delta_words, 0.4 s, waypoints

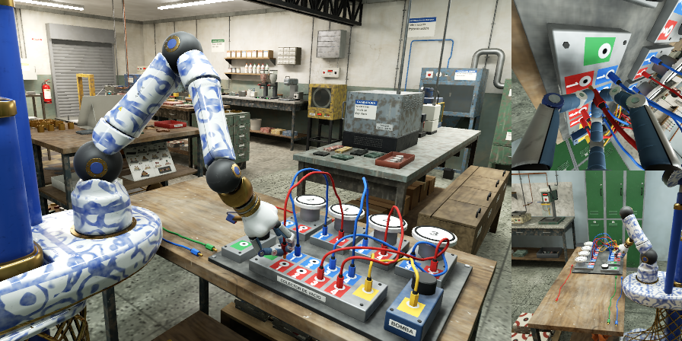R 79 414 811, 56 78 26, 71 -62 33, 10, tips 0 -13 144, 11 7 145, -11 6 145. Base. Camera 1363, 1 26 96, 100 -3 0

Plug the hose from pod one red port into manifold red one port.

R right 1 down 7 tipnear 2 tipleft 2 open 2t500511494i470488477m530493480 B500500500
